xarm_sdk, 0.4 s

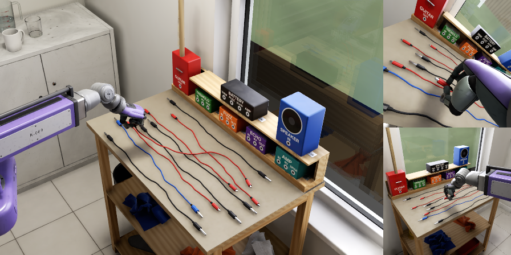R 570 312 936, 0 3 -100, 99 17 0, 0, tips 18 38 104, 19 57 103, 7 33 70, -8 29 64, -17 31 57. Base. Camera 362 -1156 2053, 22 76 -61, 96 -28 0
arm.set_servo_cartesian([570.4, 312.3, 936.3, 179.9, -1.5, 99.8])
arm.set_gripper_position(0)
arm.move_thumb(18.0, 38.5, 104.0)
arm.move_index(19.2, 56.8, 103.1)
arm.move_middle(7.0, 32.8, 70.4)
arm.move_ring(-7.6, 28.7, 64.4)
arm.move_little(-16.7, 31.1, 56.8)
base.move(0.0, 0.0, 0.0)

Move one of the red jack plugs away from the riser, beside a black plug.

arm.set_servo_cartesian([531.8, 358.7, 885.7, 180.2, -1.9, 114.0])
arm.move_thumb(21.5, 62.4, 83.5)
arm.move_index(24.0, 35.6, 85.6)
arm.move_middle(6.9, 32.8, 70.2)
arm.move_ring(-8.0, 29.0, 63.7)
arm.move_little(-15.9, 31.2, 57.3)
base.move(0.1, 0.1, 0.0)
